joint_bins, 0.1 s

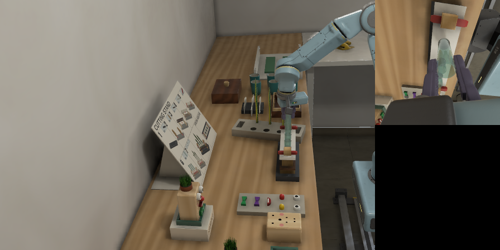R joints 53 13 47 121 -38 57 65, 438 -102 183, 5 -14 -99, -95 -31 0, 23. Torso joints 496. Camera 439 1421 959, 22 -86 -46, -98 -19 -11

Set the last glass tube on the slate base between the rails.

125 132 126 130 125 123 134 48 128
